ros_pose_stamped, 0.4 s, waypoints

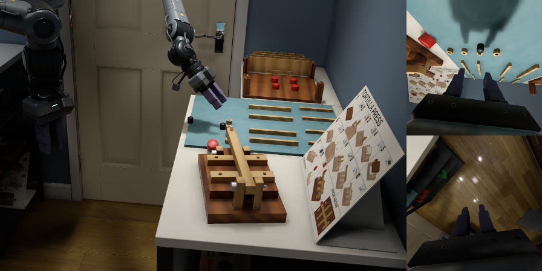R 400 -330 204, 0 0 -100, -17 -99 0, 24. L 539 329 110, 70 8 -71, -11 99 0, 44. Base. Camera 1134 -1112 759, -37 82 -45, 90 43 5
right_pose: {position: {x: 0.3995, y: -0.3304, z: 0.2040}, orientation: {x: -0.996, y: 0.085, z: 0.000, w: 0.002}}
right_gripper: {position: 0.0236}
left_pose: {position: {x: 0.5391, y: 0.3290, z: 0.1100}, orientation: {x: -0.052, y: 0.922, z: 0.020, w: 0.382}}
left_gripper: {position: 0.0440}
base: {forward: 0.0000, left: 0.0000, turn_left: 0.000}

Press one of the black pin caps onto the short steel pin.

right_pose: {position: {x: 0.3997, y: -0.3302, z: 0.2037}, orientation: {x: -0.996, y: 0.085, z: 0.000, w: 0.002}}
left_pose: {position: {x: 0.5499, y: 0.3362, z: 0.0283}, orientation: {x: -0.052, y: 0.922, z: 0.020, w: 0.382}}
